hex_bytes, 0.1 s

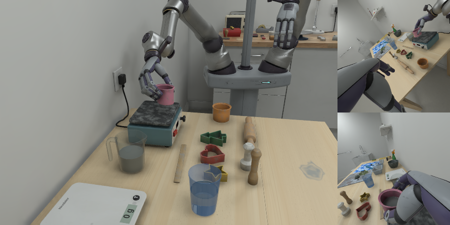R -25 334 912, 52 69 -50, -67 -3 -74, 48, tips 16 16 137, 25 81 138, 5 80 138, -14 76 134. L 449 212 1140, 0 100 0, 41 0 91, 106, tips 17 12 136, 28 -115 137, 6 -116 138, -18 -116 134. Camera 514, -1 42 91, 100 2 0

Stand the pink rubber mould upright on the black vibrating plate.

7918277B47D680082994C800800800800800800800800800800800800800800800800800800000800800800800800800800800800800800800
